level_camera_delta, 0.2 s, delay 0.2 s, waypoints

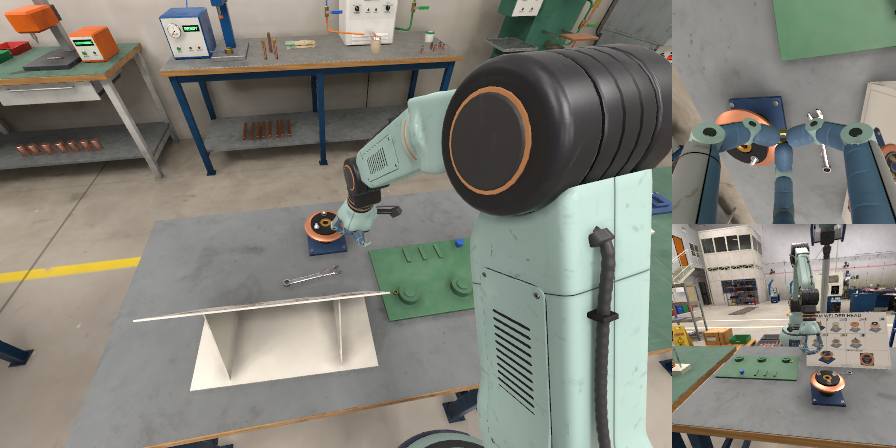R 46 561 494, -5 97 24, -49 19 -85, 8, tips 0 -13 132, 10 5 132, -9 5 132. Base. Camera 1551, 0 73 69, 100 0 0

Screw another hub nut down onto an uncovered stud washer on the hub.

R418506552481439487492t500503498i496498498m504497497 B500500500
